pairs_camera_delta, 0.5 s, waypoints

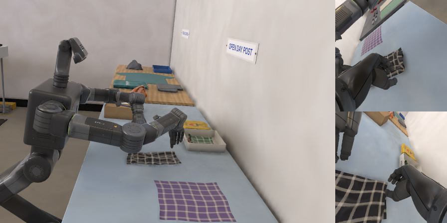R 24 169 1606, -8 93 36, 9 -35 93, 24, tips 15 27 124, 21 67 125, 4 66 125, -12 67 121, -28 69 109. L -168 148 1608, -10 96 27, -30 -29 91, 25, tips 15 -27 125, 21 -67 125, 4 -66 125, -12 -67 121, -27 -68 109. Base. Camera 674, 10 -96 -28

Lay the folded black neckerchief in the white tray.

R: position x=-4 y=+0 z=-21 rotation rx=-0.3 ry=+4.9 rz=+3.0 grip=+25 thumb thumb_x=+0 thumb_y=-15 thumb_z=+0 index index_x=+0 index_y=+14 index_z=+0 middle middle_x=+0 middle_y=+15 middle_z=+0 ring ring_x=+0 ring_y=+13 ring_z=+0 little little_x=+1 little_y=+13 little_z=+0 | L: position x=+8 y=-6 z=+9 rotation rx=-0.5 ry=-6.1 rz=-1.3 grip=+22 thumb thumb_x=+0 thumb_y=+12 thumb_z=+0 index index_x=+0 index_y=-12 index_z=+0 middle middle_x=+0 middle_y=-13 middle_z=+0 ring ring_x=+0 ring_y=-13 ring_z=+0 little little_x=+0 little_y=-11 little_z=+0 | base forward=+0 left=+0 turn_left=+0.0
